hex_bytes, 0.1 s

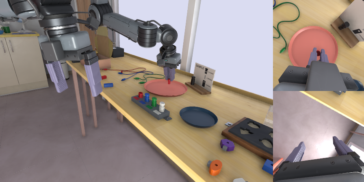R -137 148 350, 11 99 5, 93 -8 -36, 94. L 164 250 729, 20 94 26, 78 0 -62, 15. Base. Camera 312, 1 41 91, 100 -1 0

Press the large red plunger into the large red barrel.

80080080080080080000078E7FB7D27827FF96FFF5800800800
